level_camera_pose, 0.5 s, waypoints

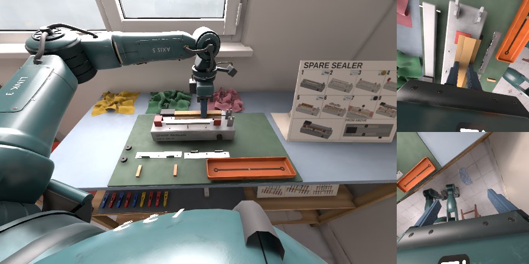R 419 134 106, -1 100 0, 95 1 -31, 110. L 18 302 407, 0 100 1, 3 1 -100, 19. Base. Head 18 45. Camera 439, 0 71 71, 100 0 0
R605533277499600500595501469110 L505575352500600501503501400019 B500500500 E500500

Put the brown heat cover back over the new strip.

R605533277500600500595500469110 L495583355500600500502500400000
